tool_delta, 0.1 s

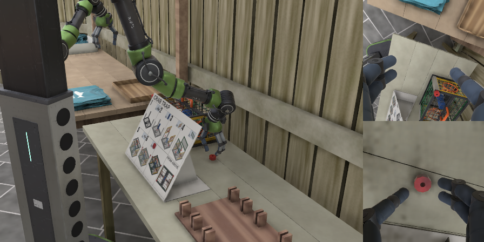R 130 755 1507, 5 100 -4, 76 -6 -65, 42, tips 0 -30 145, 12 29 146, -12 29 147. L -384 399 2002, 0 100 0, 76 0 65, 79, tips 0 49 146, 12 -48 147, -12 -48 147. Base. Camera 1582, 0 38 92, 100 0 0

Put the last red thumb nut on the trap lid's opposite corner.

R500499502500500500501t500500500i500500500m500500500 L500499500500500500501t500500500i500500500m500500500 B500500500
